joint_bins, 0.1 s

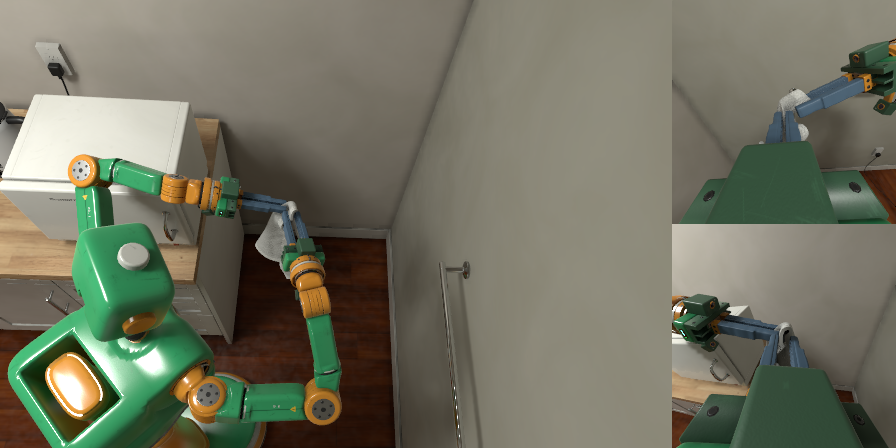R joints 81 48 -46 109 -84 51 -163, 439 -15 1349, 49 84 -24, 80 -54 -26, 16. L joints 130 56 -103 123 -106 29 -133, 441 24 1347, 69 -68 -26, -70 -71 0, 4. Torso joints 931. Camera 101 -410 2286, 37 30 -88, 71 -70 7

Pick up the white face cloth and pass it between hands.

128 128 128 128 128 128 128 0 128 128 128 128 128 128 128 8 128
